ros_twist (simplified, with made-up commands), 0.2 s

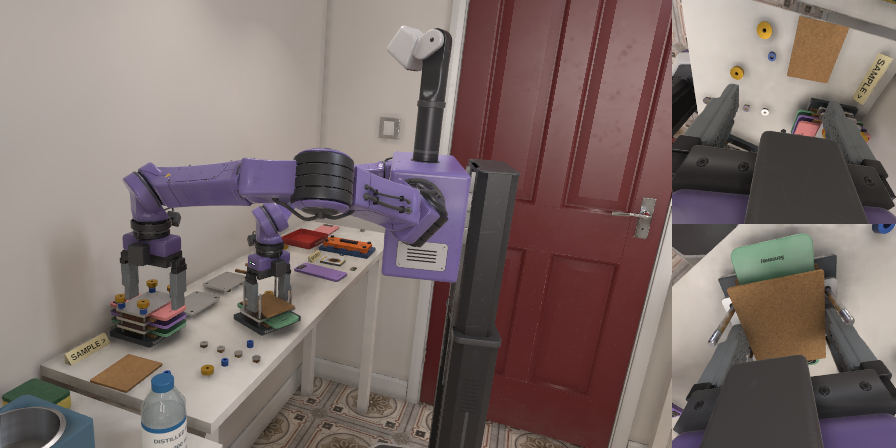R 399 118 55, 0 0 -100, 59 81 0, 86. L 549 391 166, 0 0 -100, 98 -19 0, 94. Base. Camera 123 1192 566, 11 -96 -27, -99 -13 6

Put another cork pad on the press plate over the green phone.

right_twist: {linear: {x: -0.001, y: -0.002, z: -0.004}, angular: {x: 0.00, y: 0.00, z: 0.00}}
right_gripper: {position: 0.081}
left_twist: {linear: {x: 0.000, y: 0.000, z: 0.000}, angular: {x: 0.00, y: 0.00, z: 0.00}}
left_gripper: {position: 0.094}
cmd_vel: {linear: {x: 0.000, y: 0.000}, angular: {z: 0.00}}
